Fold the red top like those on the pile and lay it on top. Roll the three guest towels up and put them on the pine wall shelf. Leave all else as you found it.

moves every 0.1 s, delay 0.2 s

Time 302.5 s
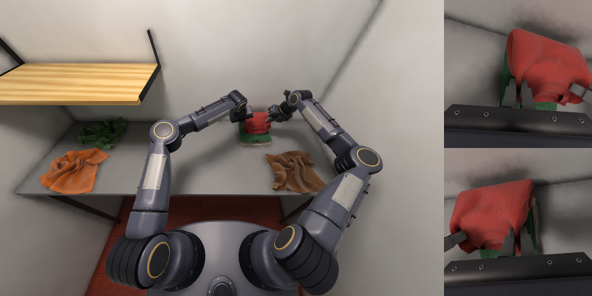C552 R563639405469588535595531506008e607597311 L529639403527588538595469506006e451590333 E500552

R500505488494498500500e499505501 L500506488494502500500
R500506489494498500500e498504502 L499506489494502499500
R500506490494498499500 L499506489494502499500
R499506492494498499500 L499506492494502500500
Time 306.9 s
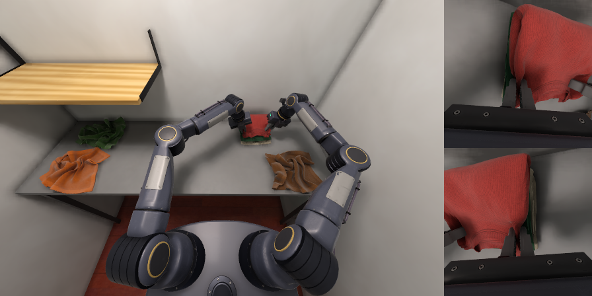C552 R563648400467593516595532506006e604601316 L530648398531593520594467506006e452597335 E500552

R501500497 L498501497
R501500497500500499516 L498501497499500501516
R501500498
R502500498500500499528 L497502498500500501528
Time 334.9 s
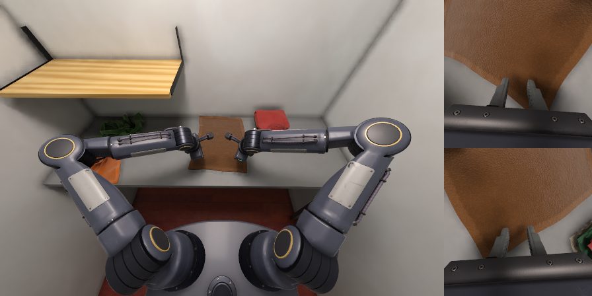C552 R518649354487592538533467589031e594565308 L473649356518591537520533408032e392580307 E500552

R488505466492487497500 L501504469493516504500e495503496
R487505466492487497500 L500505469493516504500e494505497
R487505468493488497500 L500506472493516503500
R492503480496493499500 L500503482495510502500
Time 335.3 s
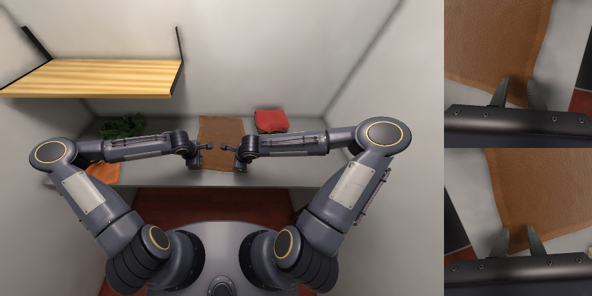C552 R514651341485595527517476596031e593565309 L473651345519595524499525403032e389581304 E500552

L500501492498504501500
hold
hold
hold
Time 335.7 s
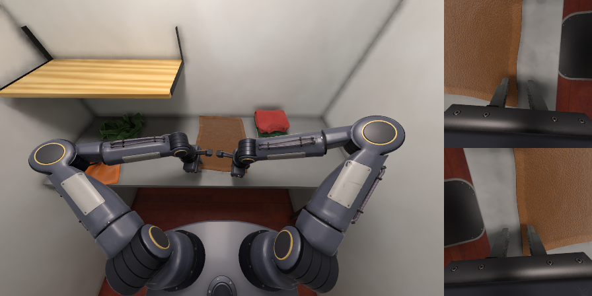C552 R512652337485596523510479597031e592565310 L473652340519596519490521403032e389581304 E500552

hold
L500500500
L501500500
L501500500
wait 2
R501508507494499497500e497514512 L500507507495498504500
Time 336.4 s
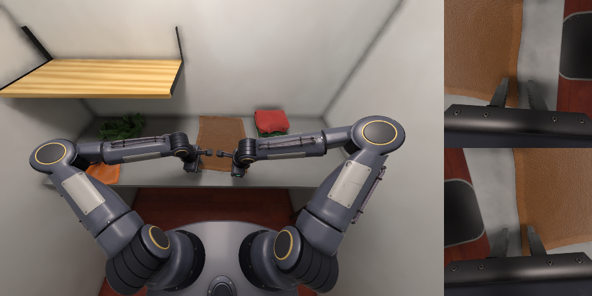C552 R512652337485596523510479597031e592565310 L473652341519596519490521403032e389581304 E500552

R503515514489498494500e493523520 L500515514490496507500
R503519516488497494500 L501518516490496508500
R503514510492498496500 L500514509493497505500
R501511503 L500511503497498503500
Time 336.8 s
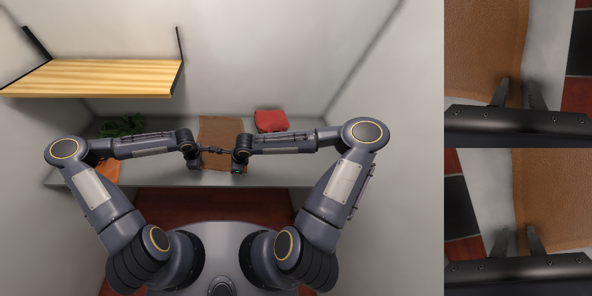C552 R513658341491599509506491599031e590572315 L473658345511599508493509401032e395584311 E500552

R501509500 L500509500
R500507499 L500507499
R500505500 L500505499
hold
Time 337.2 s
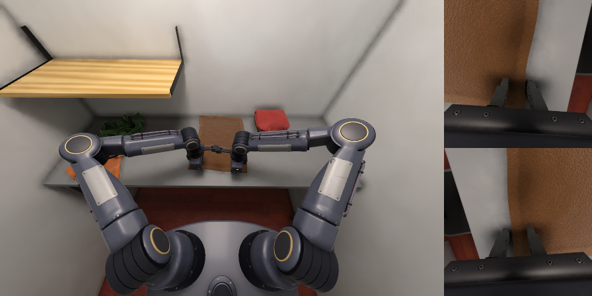C552 R513661342492599507506493600031e588575318 L473661346509599506494507400032e397585314 E500552

hold
R500500499500500500496 L500500500500500500495
hold
R500500500
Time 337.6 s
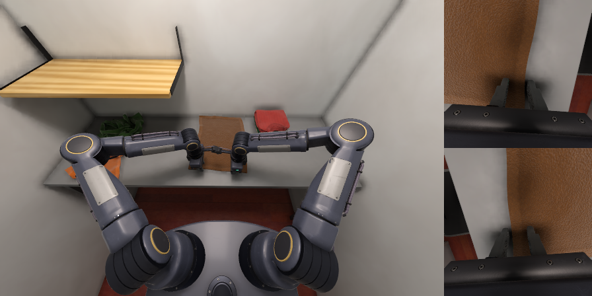C552 R513662342492599508506493600032e588575318 L473662346509599507494507400032e397586314 E500552

hold
hold
hold
hold
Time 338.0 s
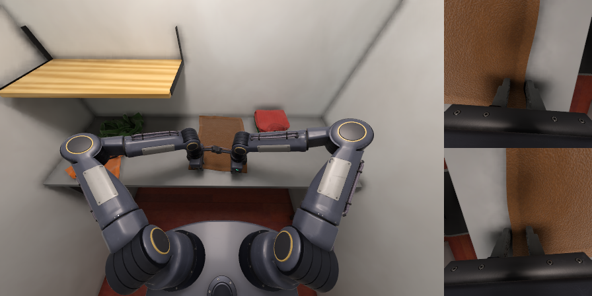C552 R513662343492599508506493600027e588575318 L473662347509599507494507400028e397586314 E500552

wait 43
R500501499500500500495 L500501499500500500495
R500501500 L500501500
R500500501500500500490 L500500501500500500490
R500501502 L500500502
R500501503500500500490 L500501503500500500490
R500501502 L500501502499500500495
R501501502500500500493 L500501503500500500491
R501501502500500500493 L500501502500500500494
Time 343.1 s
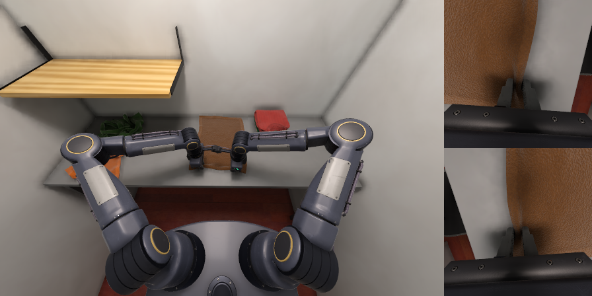C552 R513662344492599508506493600014e588575319 L473662348509599507494507400013e398586315 E500552

R500502501 L500501502
hold
hold
hold
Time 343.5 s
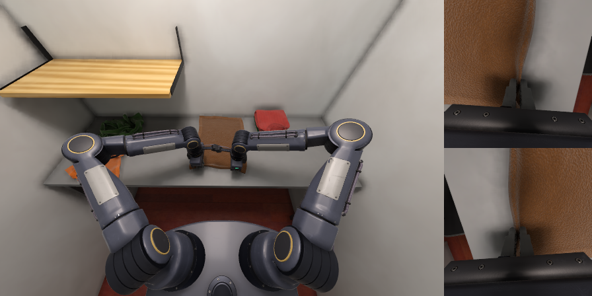C552 R513661345492599508506493600006e588576319 L473662349509599507494507400006e398586315 E500552

R501501500 L500501499500500500490
R501499497498499500500 L500500495498500500500e499504501
R502497493496499501500 L501497490496499500500e498502500
R502493487494498501500 L502493483494498500500e500500500
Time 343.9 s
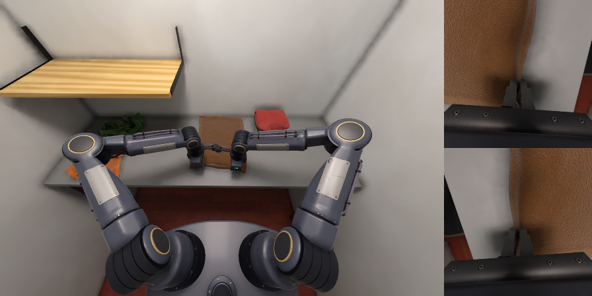C552 R513661345492599507506494600006e588576319 L473662348509599506494506400005e398586315 E500552

R503490483492498501500 L503489478491498500500
R503488481489498501500 L503488476489497499500
R504488482488498501500e507507499 L503489477488497499500
R503490485487498501500 L503491481487498500500
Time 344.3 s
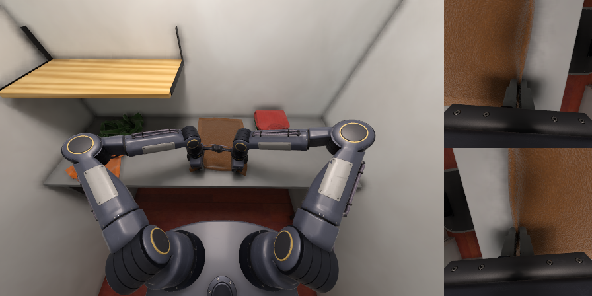C552 R514659340490600498504502600006e590576317 L474659342509600497496497400005e397586314 E500552

R502494489487498501500 L503493487487499500500
R501497495487499501500 L501496492487499499500
R500499498488500501500 L500499496487499499500
R500500500488500501500 L500500500487500499500
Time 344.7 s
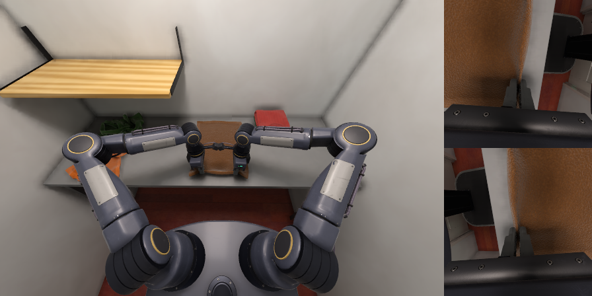C552 R515655334489597477501523597006e591580318 L475655335510597477499477403004e399587316 E500552

R500500500487500500500 L500500501487500500500e507516510
R500500502486500500500 L500500501486500500500
R500500503486500501500 L500501502486500500500
R500501504485501501500 L500501504485500499500
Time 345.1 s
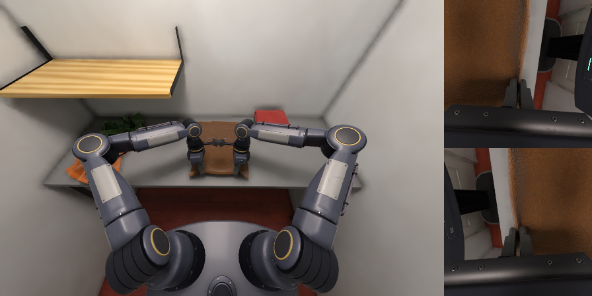C552 R515655335488591460501540592006e589585322 L475656335511591460499460409004e401592319 E500552

R500501506485501501500 L500501506485500499500
R500502508484500501500 L500501508484499500500
R500502510485500501500 L501502509484499500500
R501503512484501500500e481527513 L500503512483499500500e525511514
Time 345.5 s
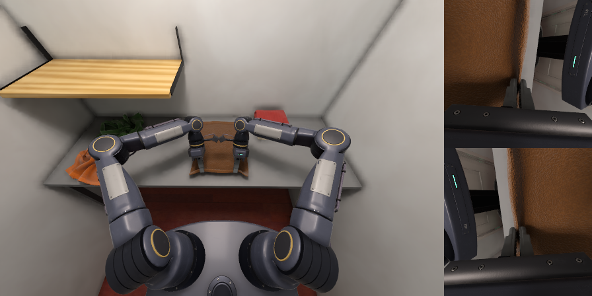C552 R515656338486580442500559581005e585593326 L475656338512580442499441419004e407598324 E500552

R500502513485501500500 L500503514484500500500e529506514
R500502508489500500500 L500501510490500500500
hold
R500499499500500500500
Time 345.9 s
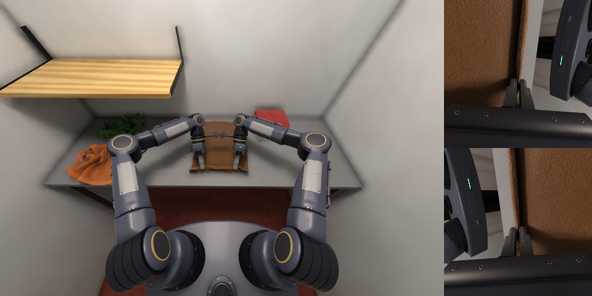C552 R515657342486567427501574567005e577602330 L475657343513566426499426433004e416602329 E500552

R500499499 L500499499
hold
hold
hold
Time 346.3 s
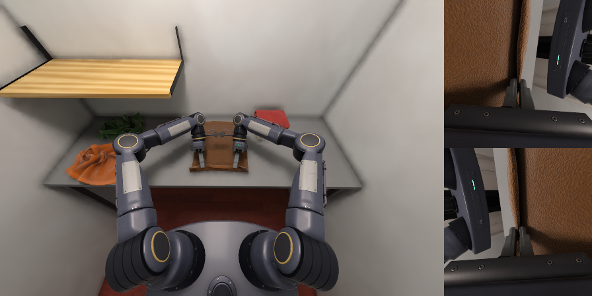C552 R515657343485566427501574567005e577602331 L475657343513566426499426433004e416602329 E500552

R501496505501500500500 L500497505501500500500e505494501
R501494511503500500500 L500494511503500500500e509488502
R501494514504500500500 L500493514504500500500e510487502
R501496513504500500500 L499496513503500500500
R501498513503500500500 L499498513503500500500
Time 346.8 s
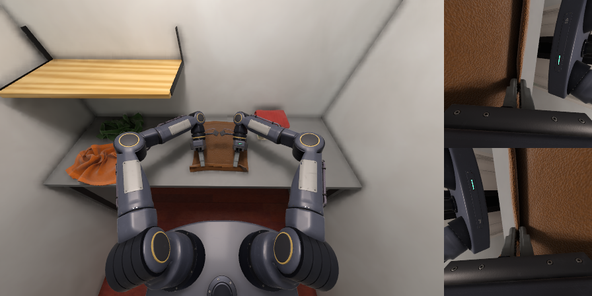C552 R515656346485569429501572569005e576601331 L475656347513569429499428431004e419598329 E500552

R501500512503500500500 L499500512503500500500
R501502511503500500500 L500501512503500500500
R501502511503500500500 L499503511503500500500
R501504511 L499504510
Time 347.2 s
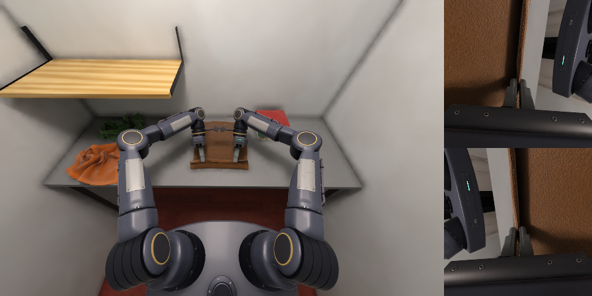C552 R515656352485572432501569572005e573600332 L475656352513572431499431428004e422598330 E500552

R501505510502500499500 L499505509502500500500
R501504506 L500503506
L500501502
hold
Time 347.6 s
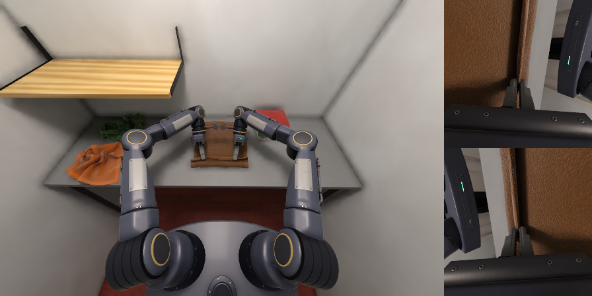C552 R515657356485573434501567574005e570601333 L475658356514573433499433426004e424599331 E500552

hold
R500498500501500500508 L499498500501500500510
R500496501501500500514 L499496501501500500515
R500496501 L500496501
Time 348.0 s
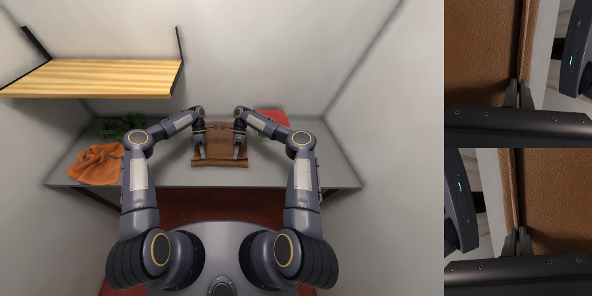C552 R515658356485574434501567574005e570601333 L475658357514573434499433426004e424599331 E500552

R500497501501499500513 L500497501501500500520
R500497501502499500500 L501497501502500500500
R500497502503500500500 L500497502503500500500
R500496504505500500500 L500496505505500500500
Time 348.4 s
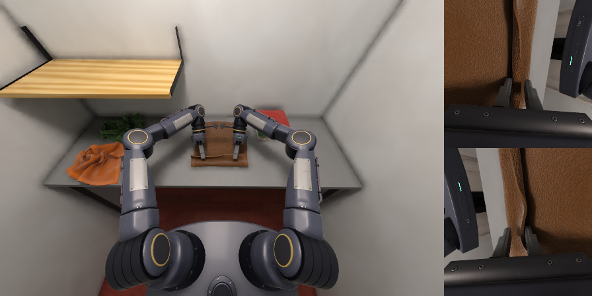C552 R516656357486575435501566575024e570600333 L475656357514575435499434425024e424598331 E500552

R500495508506500500500 L500495508506500500500
R500494510508500500500 L501494510508500500500
R500493512510500500503 L501493512510500500500
R500491510512500500500 L500492510512500500500
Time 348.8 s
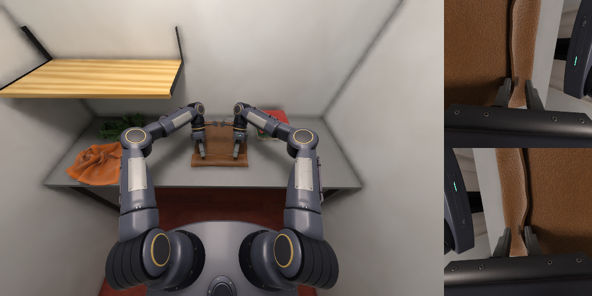C552 R515655361486581443501558581024e570597332 L475655361514581443499442418024e424595331 E500552

R500491507513500500507 L500491507512500500506
R500490502513500501500e516487492 L500490502513500500500
R500489498514501501512 L500488498514500499511
R500487494515501501500 L500487494516499498500e476480484
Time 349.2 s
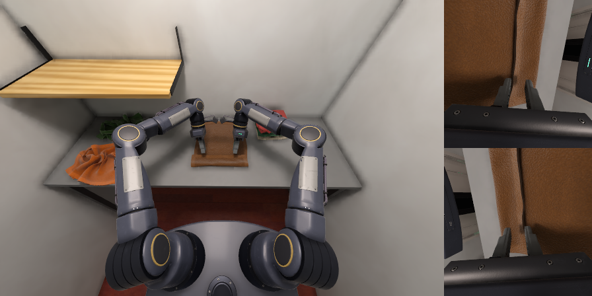C552 R515651363485590458500543590036e574591330 L475651364513590458499457410031e420588328 E500552

R500486492517501501504 L501486492517499498505e475479481
R499488491517500502500 L501488491517499498500
R499492490517500502503 L501491490517500498500
R499496489517501502500 L501495489517500497500
